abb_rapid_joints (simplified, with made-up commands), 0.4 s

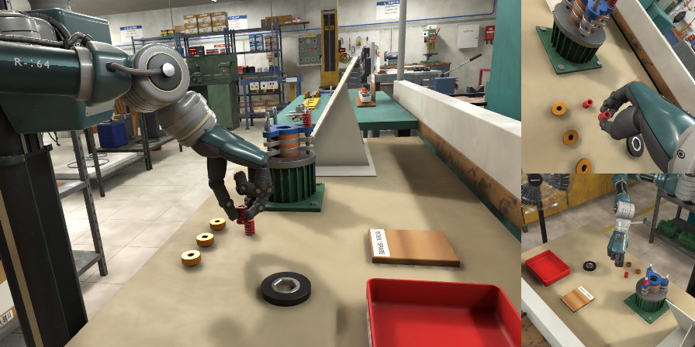R joints 96 90 -107 131 69 -47 23, 417 -254 59, -1 0 -100, 90 43 -1, 8, tips 15 35 124, 24 59 126, 6 58 125, -10 41 61, -21 40 55. Torso joints 611. Base. Camera 484 -772 264, -6 96 -28, 100 5 -7
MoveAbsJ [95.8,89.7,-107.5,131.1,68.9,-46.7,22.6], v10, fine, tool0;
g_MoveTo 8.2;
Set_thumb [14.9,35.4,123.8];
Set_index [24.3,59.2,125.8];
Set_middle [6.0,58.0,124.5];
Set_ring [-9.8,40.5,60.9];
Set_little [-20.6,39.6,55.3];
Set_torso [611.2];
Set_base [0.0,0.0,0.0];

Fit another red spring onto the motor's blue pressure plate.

MoveAbsJ [103.9,88.1,-94.8,131.5,84.4,-62.1,20.4], v300, fine, tool0;
g_MoveTo 0.0;
Set_thumb [16.7,47.6,119.8];
Set_index [22.2,49.9,122.7];
Set_middle [6.1,53.8,122.3];
Set_ring [-9.8,41.0,57.6];
Set_little [-20.7,39.7,52.4];
